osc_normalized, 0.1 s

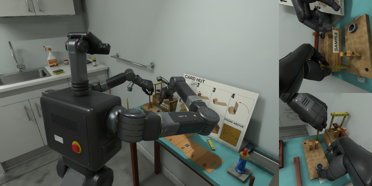R 570 -101 111, -19 38 -91, 90 44 0, 28, tips 15 17 124, 15 77 126, 7 44 74, -10 40 66, -21 39 60. L 652 16 109, 51 8 -86, -22 97 -5, 0, tips 15 -37 125, 16 -57 126, 6 -44 69, -10 -41 61, -21 -40 55. Base. Camera -357 -504 623, 78 47 -41, 50 -87 -5

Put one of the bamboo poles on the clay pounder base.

[0.000, 0.000, 0.000, 0.000, 0.000, 0.000, 0.42, 0.000, 0.000, 0.000, 0.000, 0.000, 0.000, 0.000, 0.000, 0.000, 0.000, 0.000, 0.000, 0.000, 0.000, 0.000, 0.000, 0.003, -0.013, -0.011, 0.011, 0.000, 0.99, 0.000, 0.000, 0.000, 0.000, 0.000, 0.000, 0.000, 0.000, 0.000, 0.000, 0.000, 0.000, 0.000, 0.000, 0.000, 0.000, 0.000, 0.000]
